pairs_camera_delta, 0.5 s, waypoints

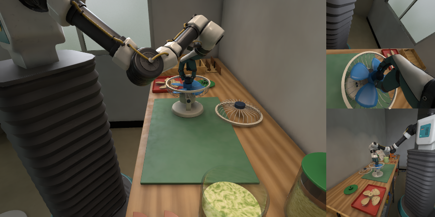R 114 -140 867, 5 87 50, -67 -34 66, 29, tips 16 24 124, 24 69 125, 6 68 125, -10 40 66, -21 39 60. Base. Camera 490, -5 -87 -49

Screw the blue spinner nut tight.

position x=+1 y=+1 z=+0 rotation rx=+0.6 ry=+10.7 rz=+5.7 grip=-18 thumb thumb_x=+0 thumb_y=+9 thumb_z=-2 index index_x=-1 index_y=-5 index_z=-1 middle middle_x=+0 middle_y=-6 middle_z=-2 ring ring_x=+0 ring_y=+0 ring_z=-3 little little_x=+1 little_y=+0 little_z=-3 | base forward=+0 left=+0 turn_left=+0.0
